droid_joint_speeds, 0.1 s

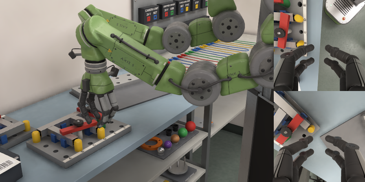R joints 25 -26 88 47 126 140 -161, 435 -365 133, -1 0 -100, -15 -99 0, 28, tips 18 -22 147, 18 22 146, -18 22 146, -18 -22 147. L joints -31 5 51 63 107 163 86, 478 -41 151, 1 -1 -100, -61 79 -1, 24, tips 18 20 146, 18 -20 146, -18 -20 146, -18 20 146. Torso joints 785. Base. Camera 603 868 606, -24 -90 -38, -96 26 -2

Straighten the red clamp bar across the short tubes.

[-0.50, 0.12, -0.07, -0.06, 0.03, 0.00, 0.05, 0.78, 0.000, 0.000, 0.000, 0.000, 0.000, 0.000, 0.000, 0.000, 0.000, 0.000, 0.000, 0.000, 0.39, -1.04, 0.89, 0.16, 0.07, -0.09, -1.25, 0.81, 0.000, 0.000, 0.000, 0.000, 0.000, 0.000, 0.000, 0.000, 0.000, 0.000, 0.000, 0.000, 0.000, 0.000, 0.000, 0.00]
